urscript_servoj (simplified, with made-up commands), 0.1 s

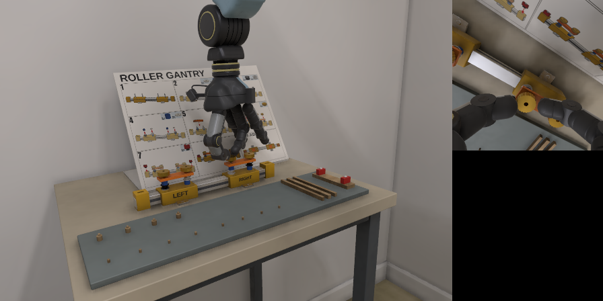R joints 25 59 -14 75 16 48 68, 741 -444 71, 0 -1 -100, -36 -93 1, 22, tips 0 -24 158, 30 122 160, 0 22 160, -30 123 158. Torso joints 619. Camera 618 261 272, 18 -95 -26, -98 -17 -5
servoj([0.4301, 1.0238, -0.2487, 1.3081, 0.2750, 0.8439, 1.1893])
rq_move(218)
set_thumb([0.000, -0.024, 0.158])
set_index([0.030, 0.122, 0.160])
set_middle([0.000, 0.022, 0.160])
set_ring([-0.030, 0.123, 0.158])
set_torso([0.619])

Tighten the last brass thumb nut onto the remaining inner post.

servoj([0.4272, 1.0231, -0.2534, 1.3113, 0.2808, 0.8429, 1.2070])
rq_move(228)
set_thumb([0.000, -0.020, 0.158])
set_index([0.030, 0.125, 0.157])
set_middle([0.000, 0.018, 0.160])
set_ring([-0.030, 0.124, 0.157])
